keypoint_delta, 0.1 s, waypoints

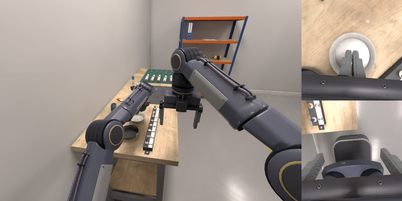R 101 302 370, 0 100 0, 99 0 -16, 110. L -90 464 674, -28 88 38, 81 0 59, 2. Camera 529, 0 49 87, 100 0 0

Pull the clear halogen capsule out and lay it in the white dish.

R500500500 L500503500497501497505501503
